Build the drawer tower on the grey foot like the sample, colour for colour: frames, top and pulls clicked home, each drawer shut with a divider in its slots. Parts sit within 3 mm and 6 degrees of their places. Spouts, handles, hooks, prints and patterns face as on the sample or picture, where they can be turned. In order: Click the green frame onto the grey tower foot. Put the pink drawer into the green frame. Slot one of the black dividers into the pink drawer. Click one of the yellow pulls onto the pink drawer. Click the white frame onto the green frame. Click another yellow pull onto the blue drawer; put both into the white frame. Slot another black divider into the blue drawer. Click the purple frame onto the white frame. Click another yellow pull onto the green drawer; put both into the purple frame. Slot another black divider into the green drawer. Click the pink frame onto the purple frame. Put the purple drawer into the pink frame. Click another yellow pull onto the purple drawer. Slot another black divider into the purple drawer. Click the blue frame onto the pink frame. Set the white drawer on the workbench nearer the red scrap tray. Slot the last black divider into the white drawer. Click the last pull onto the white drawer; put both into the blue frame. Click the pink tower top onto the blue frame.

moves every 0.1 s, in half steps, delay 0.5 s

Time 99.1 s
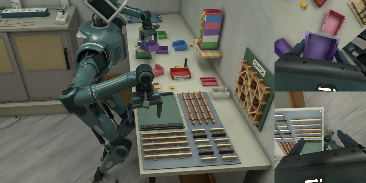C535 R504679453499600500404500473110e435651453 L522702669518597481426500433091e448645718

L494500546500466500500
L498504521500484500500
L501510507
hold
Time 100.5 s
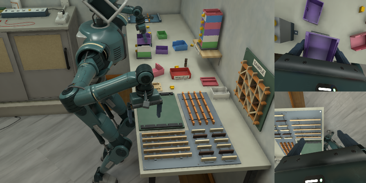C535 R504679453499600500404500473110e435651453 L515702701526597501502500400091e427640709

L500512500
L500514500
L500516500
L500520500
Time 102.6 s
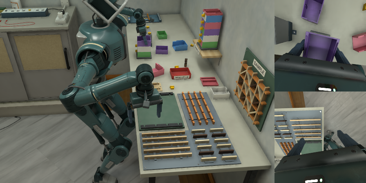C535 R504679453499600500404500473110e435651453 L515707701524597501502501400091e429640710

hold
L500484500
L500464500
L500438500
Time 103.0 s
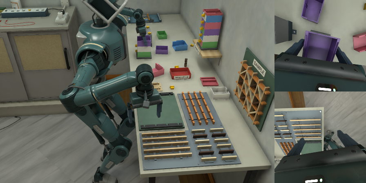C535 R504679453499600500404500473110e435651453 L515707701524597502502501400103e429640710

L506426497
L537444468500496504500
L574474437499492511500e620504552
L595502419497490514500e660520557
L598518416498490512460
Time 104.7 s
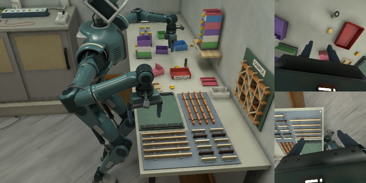C535 R504679453499600500404500473110e435651453 L562709660502600501519500402040e507664707

hold
L500502500
hold
hold
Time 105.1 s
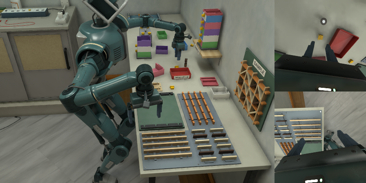C535 R504679453499600500404500473110e435651453 L569719653499600500521500402037e513668701

L499510502502498501500
L499522502
L499538502502498501500
L499546502
L500550500501498498500
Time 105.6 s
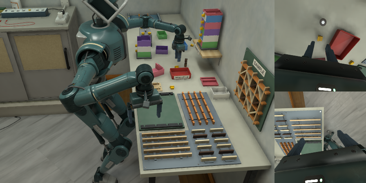C535 R504679453499600500404500473110e435651453 L569720653499600500521500402037e513668701

L500548500501498498500
L500540500
L500530500
L500518500
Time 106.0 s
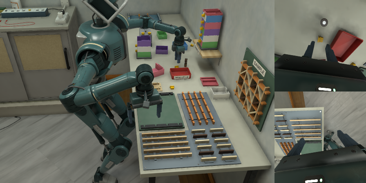C535 R504679453499600500404500473110e435651453 L569726653499600501522501403037e513670701

L500510500
hold
L500502500
L500500500500500500479
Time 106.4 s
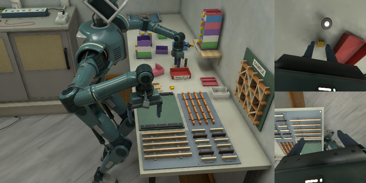C535 R504679453499600500404500473110e435651453 L569735654499600501523501403037e512673700

hold
hold
hold
hold
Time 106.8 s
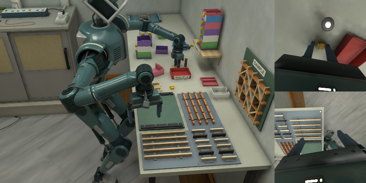C535 R504679453499600500404500473110e435651453 L569737654499600501523501403037e512674700

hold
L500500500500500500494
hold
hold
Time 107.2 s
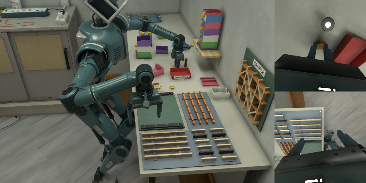C535 R504679453499600500404500473110e435651453 L569737653499600501523501403021e512674700

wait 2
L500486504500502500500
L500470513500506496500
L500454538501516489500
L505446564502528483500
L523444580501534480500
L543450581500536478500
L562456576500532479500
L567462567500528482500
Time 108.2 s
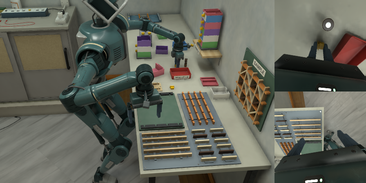C535 R504679453499600500404500473110e435651453 L569733655502600501520501402021e510671703

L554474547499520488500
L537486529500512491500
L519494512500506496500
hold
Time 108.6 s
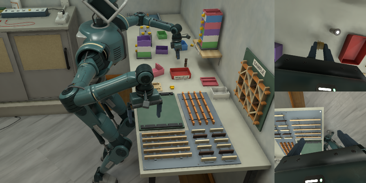C535 R504679453499600500404500473110e435651453 L573723669514599500499500400021e503665709

hold
hold
B499501500
B497504501
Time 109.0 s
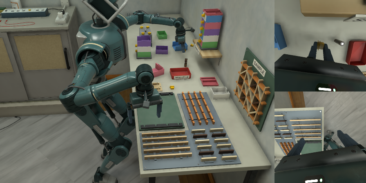C535 R504679453499600500404500473110e435651453 L585717680524597496484500401021e503664709

B495509501
L499500502 B492514502
B488518503
B485522504
B483526504
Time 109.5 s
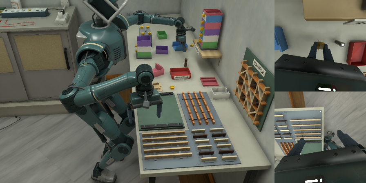C535 R504679453499600500404500473110e435651453 L585717681524597496483500401021e502664710

B481530504
B479533504
B478535505
B476536505
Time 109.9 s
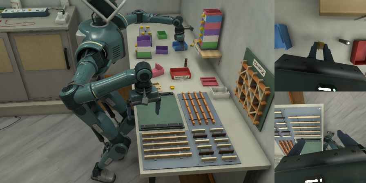C535 R502679460499600500404499473110e433651461 L582717688524597497484500401021e498664718

B475538506
B474539506
B475539506
B475538505
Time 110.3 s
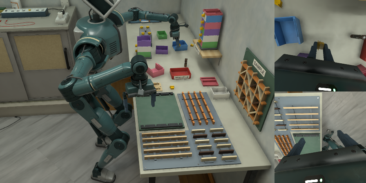C535 R498679475499600500404500472110e428651475 L575717704524597497485500401021e490664733

B476538505
B477536505
B478534505
B479532505
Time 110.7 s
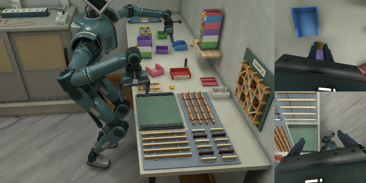C535 R492679493499600500405500470110e422651493 L565717724524597497487500401021e480664752

B482528505
B484525504
B487521503
B489517502
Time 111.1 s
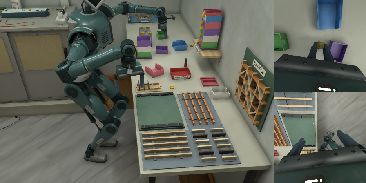C535 R487679509500600500405500469110e418651505 L557717741524597497488500401021e473664765

B492512502
B495507501
hold
hold
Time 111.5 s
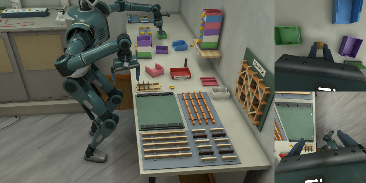C535 R483679523499600500405500467110e414651519 L549717756524597498489500401021e465664779

hold
hold
hold
L508506511
